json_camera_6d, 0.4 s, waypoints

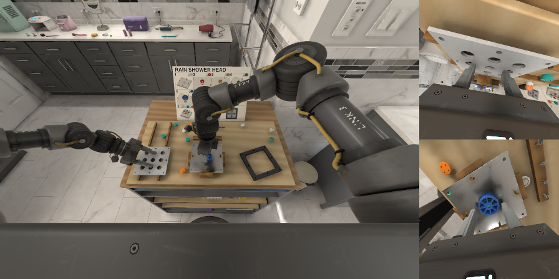R -10 65 636, 0 58 81, 26 -79 56, 55. L -278 94 674, 71 41 57, 1 -81 58, 58. Base. Head 0 54. Camera 645, 0 -58 -81
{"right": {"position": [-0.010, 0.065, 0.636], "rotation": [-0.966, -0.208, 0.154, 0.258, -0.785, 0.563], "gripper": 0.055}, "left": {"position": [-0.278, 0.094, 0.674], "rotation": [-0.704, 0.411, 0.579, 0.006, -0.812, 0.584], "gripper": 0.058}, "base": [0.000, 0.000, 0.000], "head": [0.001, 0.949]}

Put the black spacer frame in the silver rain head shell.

{"right": {"position": [0.066, 0.070, 0.611], "rotation": [-0.995, -0.084, 0.057, 0.101, -0.809, 0.579], "gripper": 0.038}, "left": {"position": [-0.278, 0.094, 0.674], "rotation": [-0.705, 0.412, 0.578, 0.004, -0.812, 0.583], "gripper": 0.048}, "base": [0.000, 0.000, 0.000], "head": [0.001, 0.949]}
